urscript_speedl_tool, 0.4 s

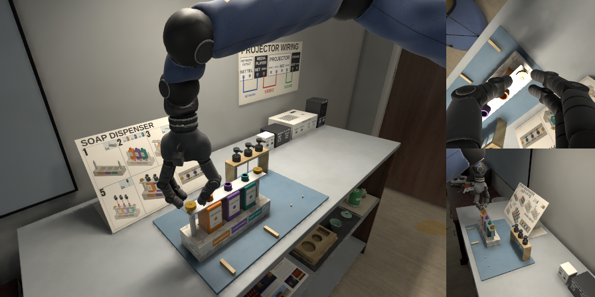R -87 342 464, 0 100 -1, -99 0 12, 30, tips 0 -26 176, 15 27 178, -15 25 178. Base. Camera 1341, -1 42 91, 100 3 0

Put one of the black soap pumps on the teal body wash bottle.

speedl(in_tool([-0.146, -0.043, -0.047, 0.00, 0.00, -0.16]), a=5)
rq_move(217)
set_thumb([0.000, -0.001, 0.001])
set_index([0.000, -0.002, 0.001])
set_middle([0.000, 0.002, 0.002])
set_base([0.000, 0.000, 0.000])
